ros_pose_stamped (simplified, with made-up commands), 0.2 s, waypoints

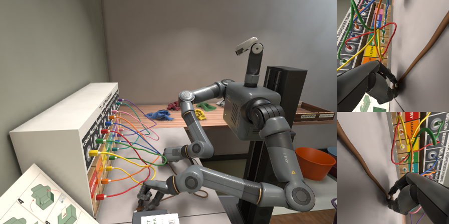R 469 116 18, 22 -67 -71, 97 12 19, 0, tips 14 35 123, 25 60 125, 6 44 72, -13 40 63. L 567 410 17, 58 41 -70, -71 67 -19, 1, tips 15 -34 123, 25 -59 125, 6 -45 64, -13 -42 57. Base. Camera 481 912 567, -1 -94 -33, -100 1 1
right_pose: {position: {x: 0.4694, y: 0.1158, z: 0.0177}, orientation: {x: 0.639, y: 0.669, z: -0.179, w: 0.334}}
right_gripper: {position: 0.0000}
right_thumb: {thumb_x: 0.0141, thumb_y: 0.0354, thumb_z: 0.1233}
right_index: {index_x: 0.0246, index_y: 0.0599, index_z: 0.1254}
right_middle: {middle_x: 0.0056, middle_y: 0.0436, middle_z: 0.0716}
right_ring: {ring_x: -0.0132, ring_y: 0.0401, ring_z: 0.0635}
left_pose: {position: {x: 0.5671, y: 0.4095, z: 0.0174}, orientation: {x: -0.399, y: 0.832, z: 0.065, w: 0.379}}
left_gripper: {position: 0.0010}
left_thumb: {thumb_x: 0.0147, thumb_y: -0.0343, thumb_z: 0.1228}
left_index: {index_x: 0.0246, index_y: -0.0588, index_z: 0.1249}
left_middle: {middle_x: 0.0056, middle_y: -0.0449, middle_z: 0.0637}
left_ring: {ring_x: -0.0135, ring_y: -0.0420, ring_z: 0.0567}
base: {forward: 0.0000, left: 0.0000, turn_left: 0.000}

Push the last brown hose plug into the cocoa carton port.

right_pose: {position: {x: 0.4684, y: 0.1161, z: 0.0167}, orientation: {x: 0.636, y: 0.669, z: -0.185, w: 0.337}}
right_thumb: {thumb_x: 0.0184, thumb_y: 0.0528, thumb_z: 0.1173}
right_index: {index_x: 0.0227, index_y: 0.0402, index_z: 0.1172}
right_middle: {middle_x: 0.0056, middle_y: 0.0436, middle_z: 0.0694}
right_ring: {ring_x: -0.0132, ring_y: 0.0403, ring_z: 0.0611}
left_pose: {position: {x: 0.5677, y: 0.4098, z: 0.0168}, orientation: {x: -0.399, y: 0.833, z: 0.066, w: 0.378}}
left_gripper: {position: 0.0000}
left_thumb: {thumb_x: 0.0201, thumb_y: -0.0514, thumb_z: 0.1168}
left_index: {index_x: 0.0236, index_y: -0.0404, index_z: 0.1172}
left_middle: {middle_x: 0.0056, middle_y: -0.0446, middle_z: 0.0636}
left_ring: {ring_x: -0.0132, ring_y: -0.0413, ring_z: 0.0571}
